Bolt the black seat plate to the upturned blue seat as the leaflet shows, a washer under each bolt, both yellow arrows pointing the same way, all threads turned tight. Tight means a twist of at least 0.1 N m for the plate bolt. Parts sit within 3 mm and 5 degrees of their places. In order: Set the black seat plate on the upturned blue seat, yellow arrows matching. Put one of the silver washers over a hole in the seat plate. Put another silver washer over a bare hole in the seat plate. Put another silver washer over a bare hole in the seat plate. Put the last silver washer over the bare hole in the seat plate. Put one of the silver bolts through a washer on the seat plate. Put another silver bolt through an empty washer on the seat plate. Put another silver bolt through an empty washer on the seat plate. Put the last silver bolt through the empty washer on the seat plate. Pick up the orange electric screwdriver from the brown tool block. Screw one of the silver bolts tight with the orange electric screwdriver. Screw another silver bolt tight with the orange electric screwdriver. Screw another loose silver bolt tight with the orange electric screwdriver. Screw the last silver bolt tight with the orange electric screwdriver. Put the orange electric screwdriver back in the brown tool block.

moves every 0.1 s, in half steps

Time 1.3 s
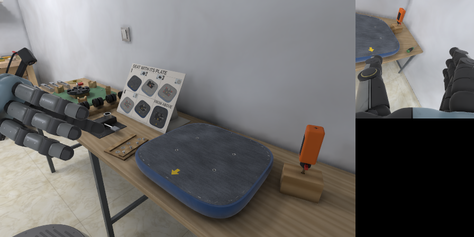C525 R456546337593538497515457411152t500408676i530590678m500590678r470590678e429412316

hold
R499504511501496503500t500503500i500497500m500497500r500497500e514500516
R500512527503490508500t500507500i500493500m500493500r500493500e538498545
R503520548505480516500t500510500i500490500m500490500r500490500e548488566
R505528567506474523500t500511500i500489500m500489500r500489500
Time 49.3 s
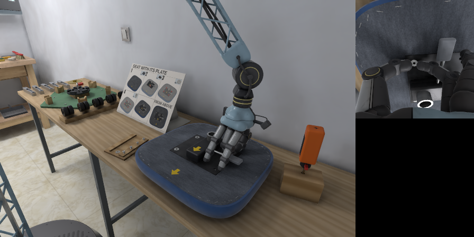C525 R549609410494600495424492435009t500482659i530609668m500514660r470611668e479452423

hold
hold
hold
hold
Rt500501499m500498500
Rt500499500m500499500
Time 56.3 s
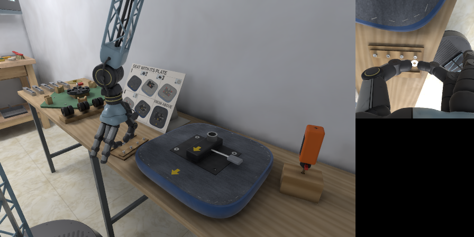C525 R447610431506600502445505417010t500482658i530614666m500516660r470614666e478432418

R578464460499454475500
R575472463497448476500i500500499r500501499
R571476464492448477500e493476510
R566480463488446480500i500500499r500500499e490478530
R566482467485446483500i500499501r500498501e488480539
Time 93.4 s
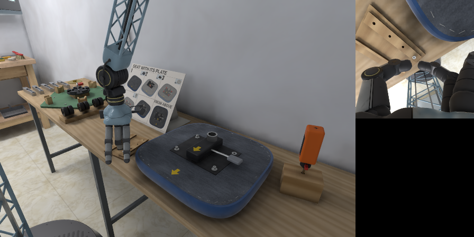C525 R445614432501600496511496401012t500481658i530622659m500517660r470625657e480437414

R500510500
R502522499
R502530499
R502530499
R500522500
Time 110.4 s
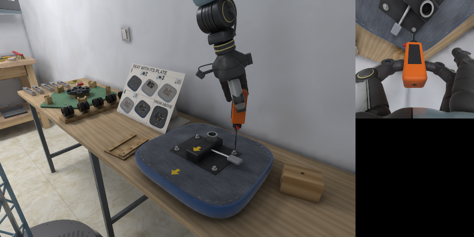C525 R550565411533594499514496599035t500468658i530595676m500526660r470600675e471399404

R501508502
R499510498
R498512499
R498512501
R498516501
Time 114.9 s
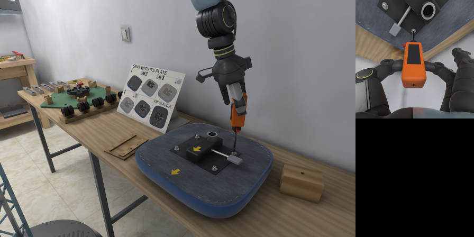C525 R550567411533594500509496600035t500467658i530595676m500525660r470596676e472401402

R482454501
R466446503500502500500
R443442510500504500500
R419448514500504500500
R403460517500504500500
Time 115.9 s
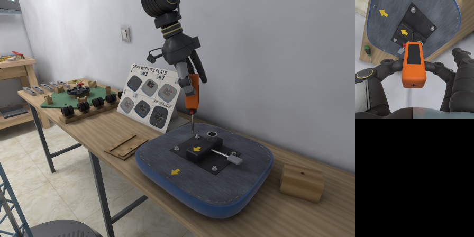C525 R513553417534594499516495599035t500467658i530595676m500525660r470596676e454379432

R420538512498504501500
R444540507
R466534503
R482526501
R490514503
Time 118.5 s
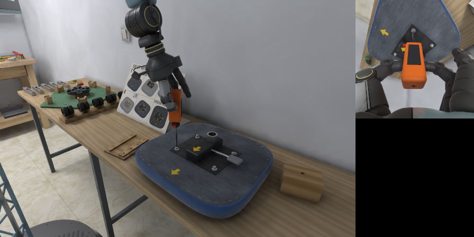C525 R499567419533595498515497599035t500467656i530595676m500525659r470595677e454391448

hold
hold
hold
hold
R498512501
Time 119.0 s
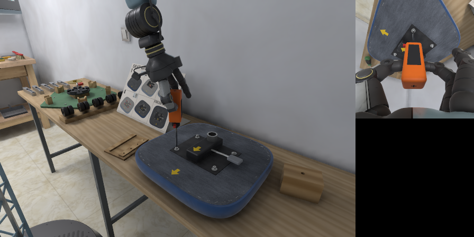C525 R499568419533595498515497599035t500467656i530595676m500525659r470595677e454392449

hold
R500512500
R500512500
R500512500
hold
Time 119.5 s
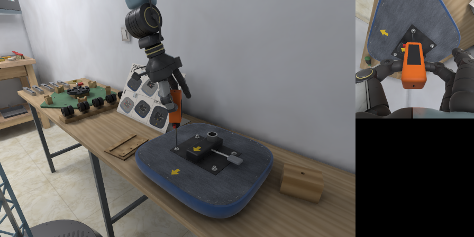C525 R499568419533595498515497599035t500467657i530595676m500525659r470595677e455392449

R500512500
hold
hold
R498512501
hold
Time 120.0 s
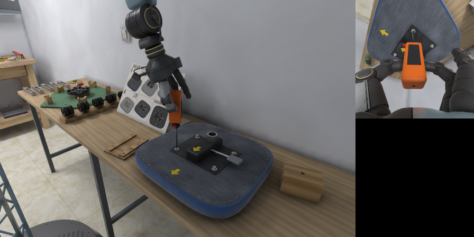C525 R499568419533595498515497599035t500467657i530595676m500525659r470595677e455392449

R498512501
R500512500
hold
hold
hold
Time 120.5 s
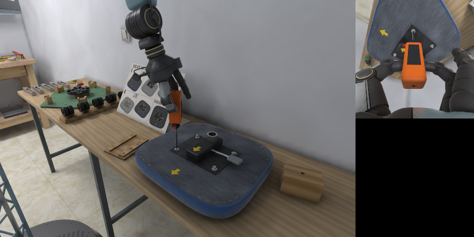C525 R499568419533595498515497599035t500467657i530595676m500525659r470595677e455393449

R499512498
hold
hold
R498512501
hold
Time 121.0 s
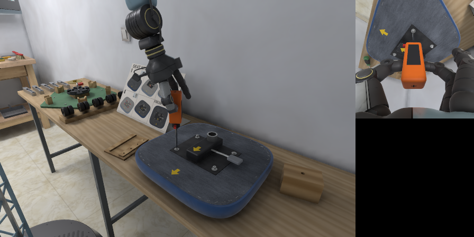C525 R499569420533594498514497599035t500467657i530595676m500525659r470595677e455393449

hold
R498512499
hold
R498508499500498500500
R498504499500494500500
R498496499
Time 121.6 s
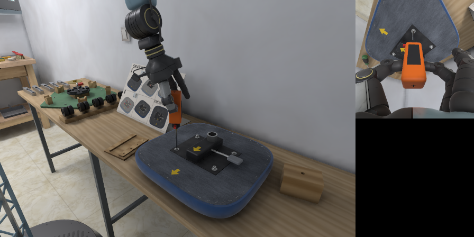C525 R499568420533595499511497599035t500467657i530595676m500525659r470595677e455393449

R499490498502498499500
R502478499
R502464501500500500500
R510448512
R519440522500502500500
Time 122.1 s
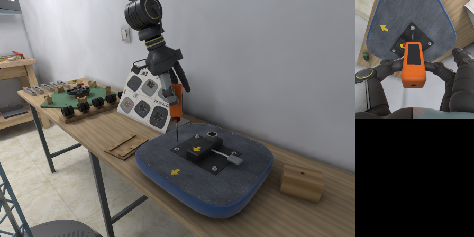C525 R500560421533594500510497599035t500467657i530595676m500525660r470595677e452386446

R541438543500506500500
R560448560500508500500
R575478575500508500500
R573510575500508500500
R558536559500506500500
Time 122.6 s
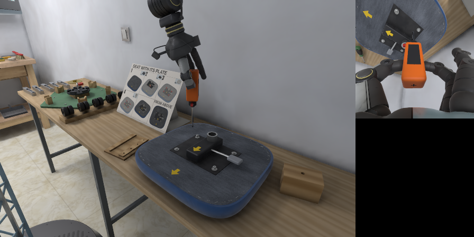C525 R516555437533595497517497599035t500467657i530595676m500525660r470595677e450381444

R540546541500504500500
R520542519
R509530510
R501514504
hold
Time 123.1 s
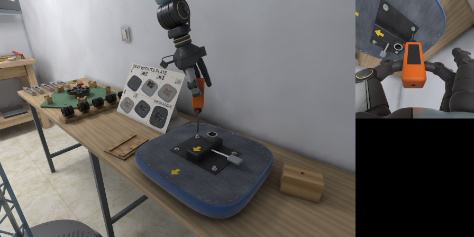C525 R520563441532595497518497598035t500467657i530595676m500525660r470595677e454390448

R500498500
hold
R499500498
R498504499502496499500
R498510499502494499500
R498512499502494499500
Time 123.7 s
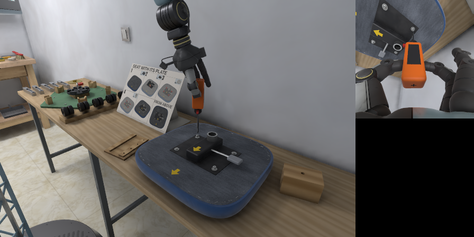C525 R520564441533594498516496599035t500467657i530595676m500525660r470595677e455391447

R500512500
R500510500
R499512498
R498514499
R498518499
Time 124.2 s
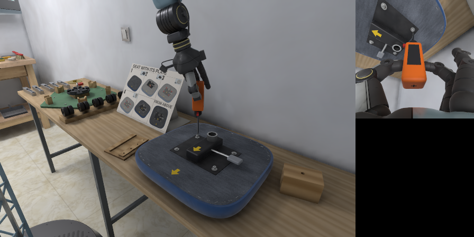C525 R520566441533594499514496599035t500467657i530595676m500525659r470595677e456393448

R498520501
hold
hold
hold
R500518500
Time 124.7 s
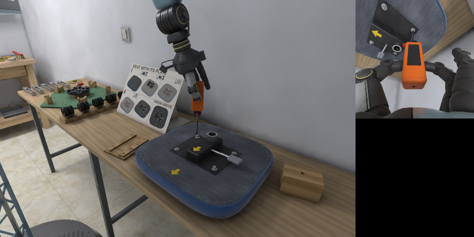C525 R520567441533594499514496599035t500467656i530595676m500525658r470595677e456394448

R499518498
hold
hold
hold
R500518500
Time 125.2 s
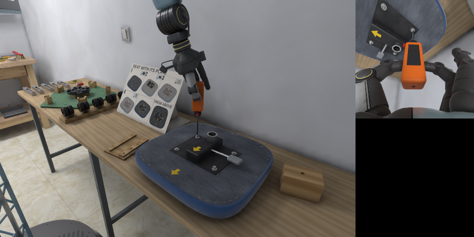C525 R520567441533594499514496599035t500467656i530595676m500525658r470595677e456394448

hold
hold
hold
hold
R497518497
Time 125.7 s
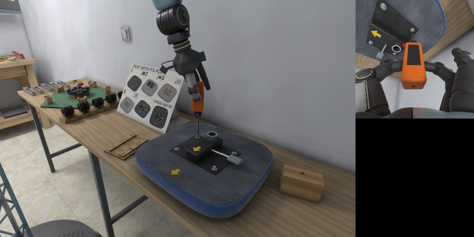C525 R520567441533594499514496599035t500467656i530595676m500525658r470595677e456394448

hold
hold
hold
R499516498
R500516500
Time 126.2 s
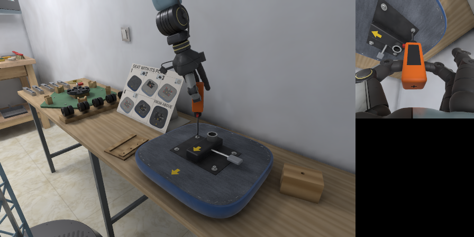C525 R520568440533594499514496599035t500467656i530595676m500525658r470595677e456394448

hold
R500516500
hold
R498516499
hold
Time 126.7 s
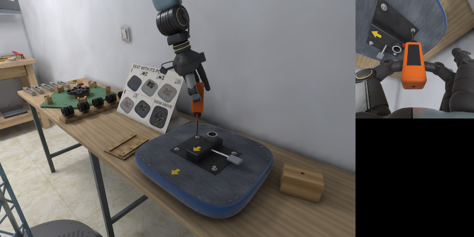C525 R520568441533594499514496599035t500467656i530595676m500525658r470595677e456395448

R500516500
R499516498
hold
hold
hold
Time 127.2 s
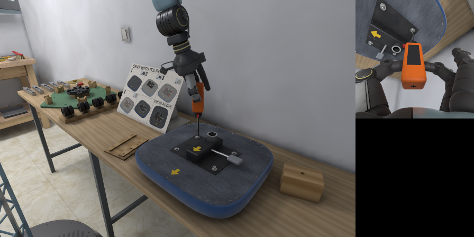C525 R520568441533594499514496599035t500467656i530595676m500525658r470595677e456395448

R498518499
hold
hold
R501518502
hold
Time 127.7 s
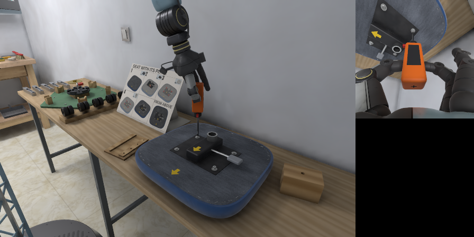C525 R520568441533594499514496599035t500467656i530595676m500525658r470595677e456395449

hold
R499518498
hold
hold
hold
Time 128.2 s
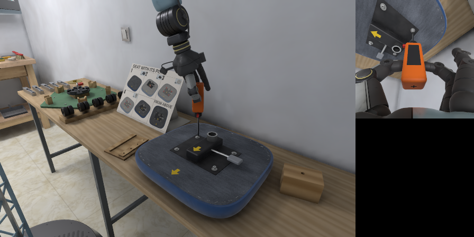C525 R520568441533594499514496599035t500467656i530595676m500525658r470595677e456395449

hold
hold
hold
hold
hold
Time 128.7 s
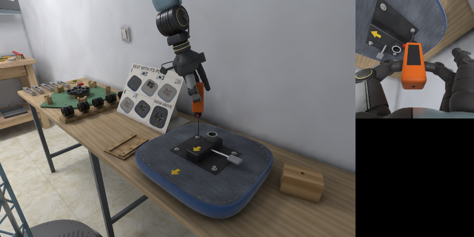C525 R520568441533594499514496599035t500467656i530595676m500525658r470595677e456395449

hold
hold
hold
hold
hold
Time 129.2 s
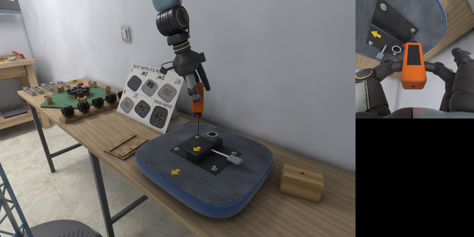C525 R520568441533594499514496599035t500467656i530595676m500525658r470595677e456395449

hold
hold
hold
R499512498
R500506500
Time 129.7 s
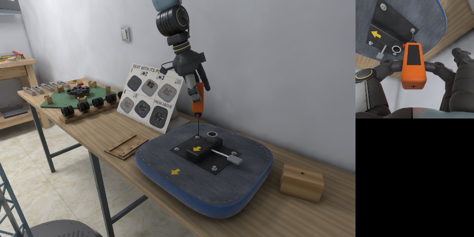C525 R520568441533594499514496599035t500467656i530595676m500525658r470595677e456395448

R500500500
R498492499
R498484499
R500480500
R500486500
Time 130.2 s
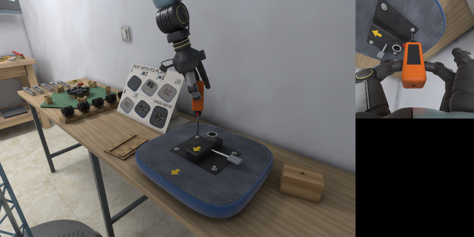C525 R520565441533594499514496599035t500467657i530595676m500525659r470595677e455392447

hold
R500498500
hold
hold
R498504501
R498510501
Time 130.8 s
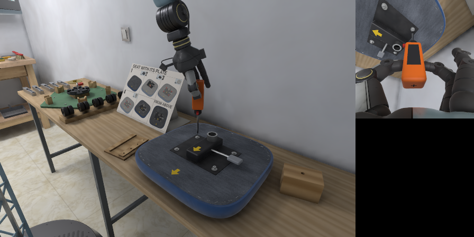C525 R520565441533594499514496599035t500467657i530595676m500525659r470595677e455392447

R498512501500502500500
R500510500
R499510498
R499512498
R500512500
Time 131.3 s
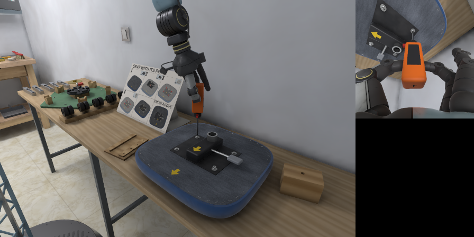C525 R520568441533594499515496599035t500467657i530595676m500525659r470595677e456395449

R498514501
R498516501
hold
hold
hold
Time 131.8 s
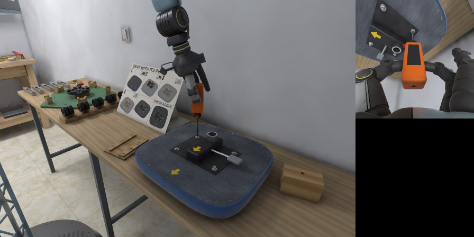C525 R520569441533594499515496599035t500467656i530595676m500525659r470595677e456395449

hold
R499514498
hold
hold
hold
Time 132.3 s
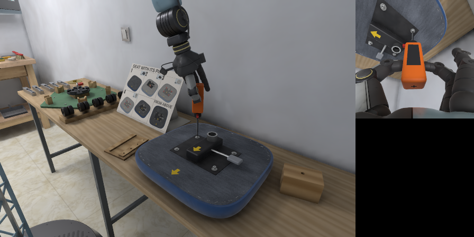C525 R520569441533594499514496599035t500467656i530595676m500525659r470595677e456395449

R498510499502498499500
R498506499500494500500
R499498498501496502500
R500490500
R501480498502500499500
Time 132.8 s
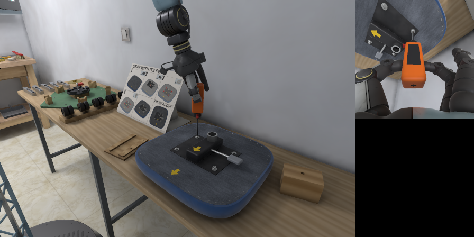C525 R520568441532595500510496599035t500467657i530595676m500525659r470595677e457394447

R500468494
R501454481
R505448465500502500500
R512446440500504500500
R518450416500504500500
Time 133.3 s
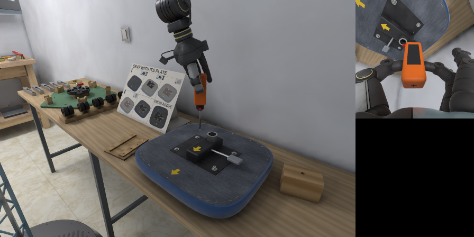C525 R521556432533594500512496599035t500467657i530595676m500525659r470595677e455385438

R520464401500504500500
R521478397500504500500
R521492397500506500500
R521502397500506500500
R519518397
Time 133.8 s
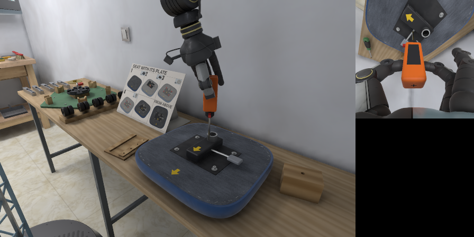C525 R527553406534594499516496599035t500467657i530595676m500525659r470595677e459381416

R519528403500504500500
R514536423
R510538445500502500500
R505534467
R503526481
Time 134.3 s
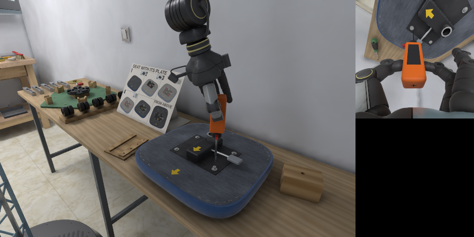C525 R530563390533594498518496598035t500467657i530595676m500525659r470595677e466389402

R502512493
hold
hold
hold
R494502502500498500500
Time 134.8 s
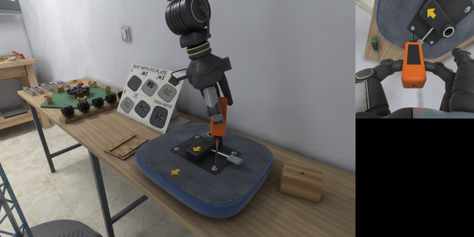C525 R530564389533594498518496598035t500467657i530595676m500525659r470595677e467390402

R492506502500496500500
R492508502
R498508501
R499510498
R499512498
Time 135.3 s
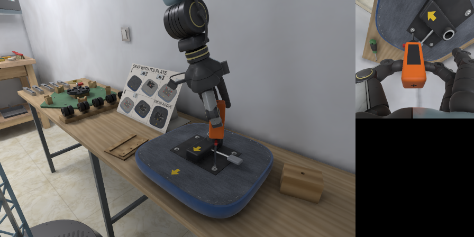C525 R529566390533594499516496599035t500467657i530595676m500525659r470595677e468392403

R498512499
R498512501
R498512501
R500512500501500502500
R498512501
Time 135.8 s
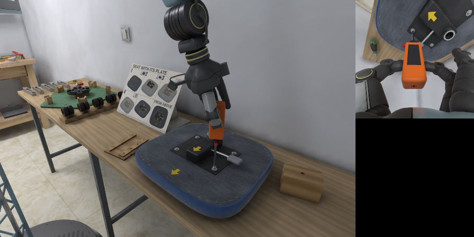C525 R529567390533594498516496599035t500467657i530595676m500525659r470595677e468393404

hold
R498512501
hold
hold
R498512499
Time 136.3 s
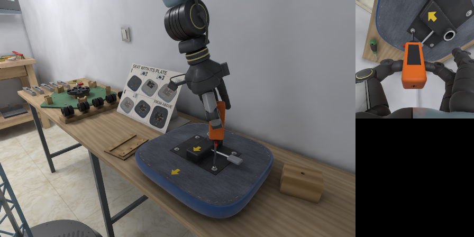C525 R529567390533594498516496599035t500467657i530595676m500525659r470595677e468393403

R498512501
R498512501
hold
hold
R498512499
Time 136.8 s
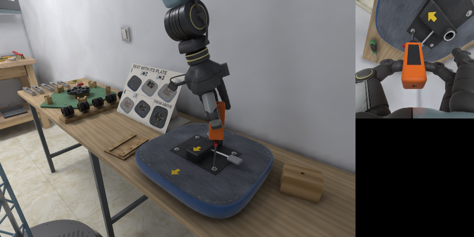C525 R529568390533594498516496599035t500467657i530595676m500525659r470595677e468394404

hold
R498512501
hold
R498512501
hold
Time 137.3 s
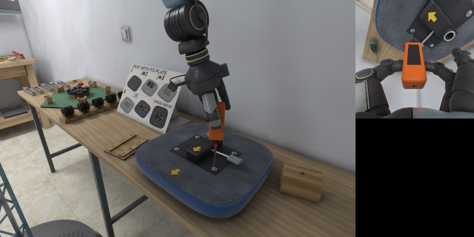C525 R529568390533594498516496599035t500467657i530595676m500525659r470595677e468394404

hold
R499512498
hold
R498512501
R498512501
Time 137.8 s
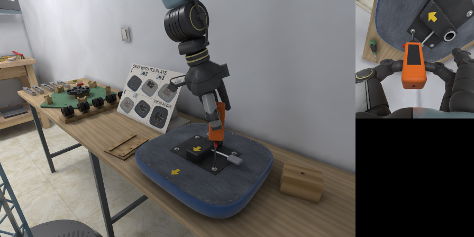C525 R529568390533594498516496599035t500467657i530595676m500525659r470595677e469394404

hold
hold
R500512500
hold
R498512501
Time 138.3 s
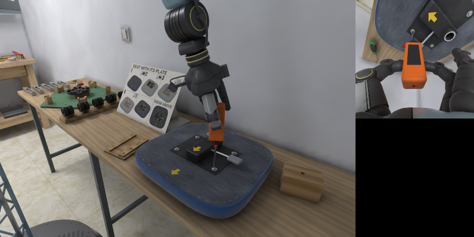C525 R529568390533594498516496599035t500467657i530595676m500525659r470595677e469394404

hold
hold
R500512500
hold
hold
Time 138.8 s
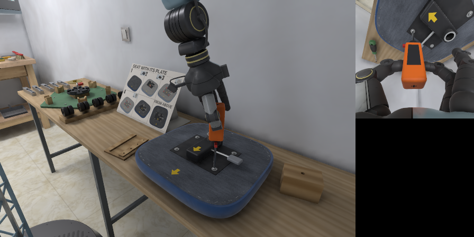C525 R529569390533594498515496599035t500467657i530595676m500525659r470595677e469395404

hold
hold
R498512499
hold
hold
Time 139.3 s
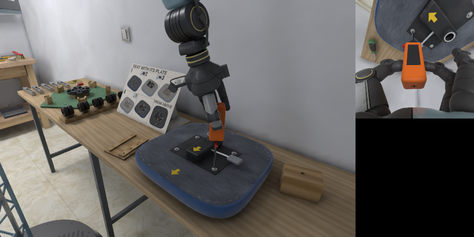C525 R529569390533594499514497599035t500467657i530595676m500525659r470595677e469395404

hold
hold
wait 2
R498508499500498500500
R498504499500494500500
R499498498
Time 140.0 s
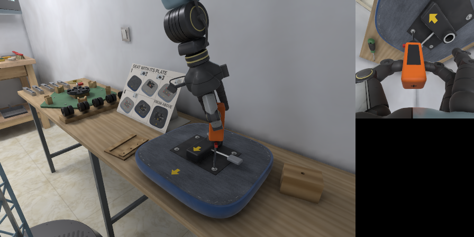C525 R529568390533594499511497599035t500467657i530595676m500525659r470595677e469394403

R499490498
R502480499
R506468500
R518454499
R538446496500504500500
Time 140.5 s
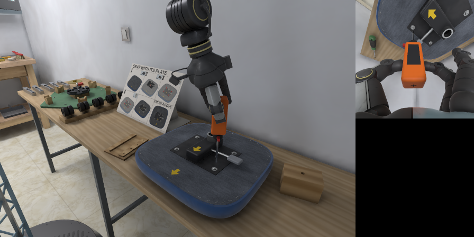C525 R531561389533594499512497599035t500467657i530595676m500525659r470595677e467390399

R566444490500510500500
R588448488502514501500
R602460486502518501500
R610472484502520499500
R611484488500520500500
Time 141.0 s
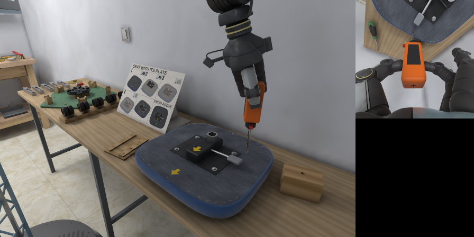C525 R555551386532595495526496597035t500467657i530595676m500525659r470595677e466390382

R611492490499520498500
R611500488501520498500
R610508486501522498500
R608518485499520498500
R603528490499516498500
